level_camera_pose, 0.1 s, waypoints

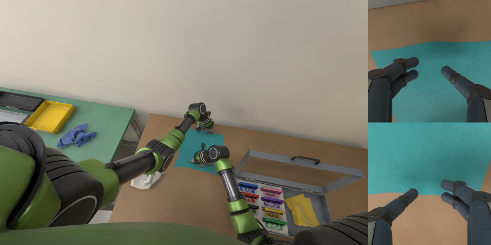R 99 875 266, 6 99 10, 100 -6 -5, 36, tips 0 -27 145, 12 26 147, -12 26 147. L 128 875 479, -3 100 9, 92 6 -39, 36, tips 0 27 146, 12 -25 147, -12 -26 147. Base. Camera 1775, 0 85 53, 100 0 0
R525719316506599510600494495036t500500500i500500500m500500500 L532719370497600509592506461036t500500500i500500500m500500500 B500500500

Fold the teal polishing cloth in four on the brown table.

R523725317503600502598497482036 L535725371498600500597502477035t500499500i500499500
